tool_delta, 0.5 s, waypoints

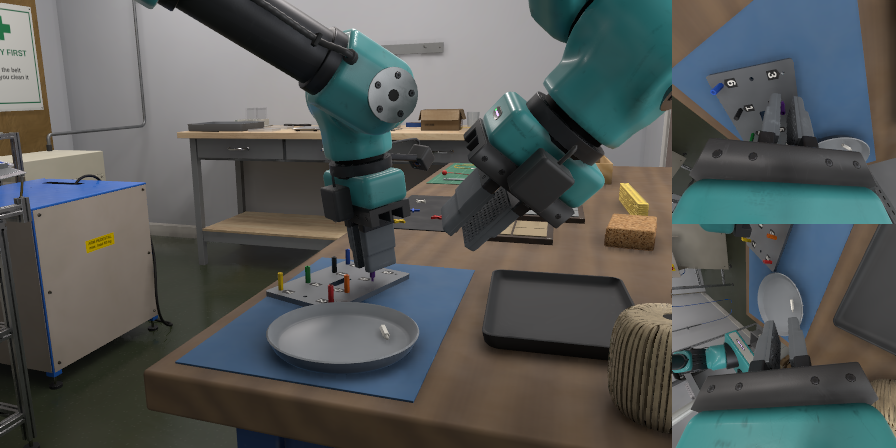R 109 110 491, -61 73 32, 79 61 11, 14. L 40 187 657, 14 99 7, 50 -1 -87, 12. Camera 224, 0 22 98, 100 2 0

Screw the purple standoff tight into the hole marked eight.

R500500500 L498500502510484385500
